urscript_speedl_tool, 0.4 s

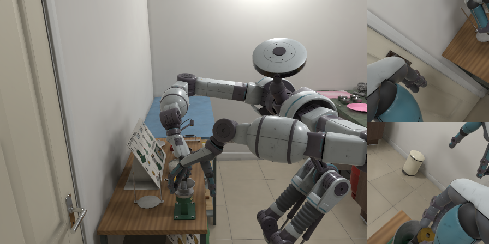R -21 677 1243, 1 100 2, 24 1 -97, 22, tips 21 36 153, 34 77 154, 9 79 154. L 15 605 977, -7 96 -26, 96 -1 -28, 119, tips 22 13 151, 30 -130 153, 6 -130 155. Base. Camera 1683, -1 33 94, 100 3 0

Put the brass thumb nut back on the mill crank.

speedl(in_tool([0.001, 0.000, 0.000, 0.00, -0.02, 1.08]), a=5) # right
rq_move(241) # right
set_thumb([0.000, 0.000, 0.000]) # right
set_index([0.000, 0.000, 0.000]) # right
set_middle([0.000, 0.000, 0.000]) # right
speedl(in_tool([0.000, 0.000, 0.000, 0.00, 0.00, 0.00]), a=5) # left
rq_move(1) # left
set_thumb([0.000, 0.000, 0.000]) # left
set_index([0.000, 0.000, 0.000]) # left
set_middle([0.000, 0.000, 0.000]) # left
set_base([0.000, 0.000, 0.000])
